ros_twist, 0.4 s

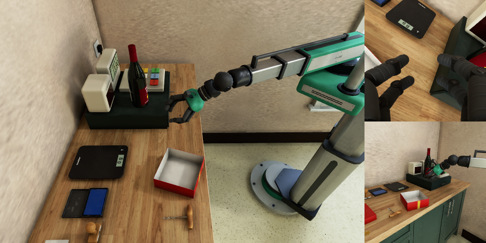R 429 806 180, 52 61 -60, 86 -33 40, 40, tips 18 -30 147, 18 25 146, -18 25 147, -18 -25 146. Camera -72 1272 811, 49 -52 -70, -72 -69 1

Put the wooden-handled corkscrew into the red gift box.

twist: {linear: {x: -0.186, y: 0.114, z: -0.028}, angular: {x: -0.41, y: -0.25, z: 0.34}}
gripper: {position: 0.038}
thumb: {thumb_x: 0.000, thumb_y: 0.001, thumb_z: 0.004}
index: {index_x: 0.000, index_y: 0.027, index_z: 0.006}
middle: {middle_x: 0.000, middle_y: 0.028, middle_z: 0.007}
ring: {ring_x: 0.000, ring_y: -0.026, ring_z: 0.007}
